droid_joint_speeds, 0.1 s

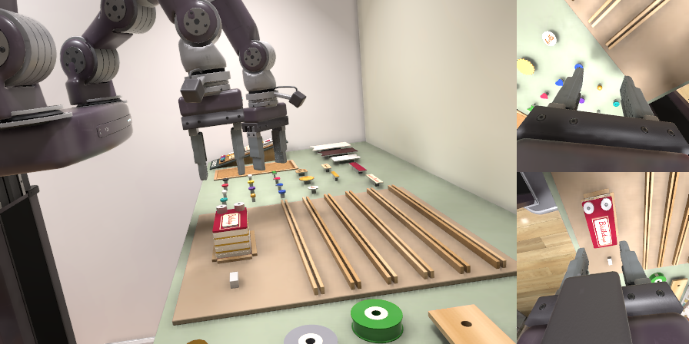R joints 2 -3 55 103 1 25 -90, 346 -197 152, 1 1 -100, 100 -4 1, 50. L joints -23 55 -11 110 0 26 151, 446 30 104, 0 0 -100, -78 -62 0, 57. Torso joints 752. Base. Camera 369 -836 292, 5 97 -23, 99 -9 -12

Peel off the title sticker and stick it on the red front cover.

done
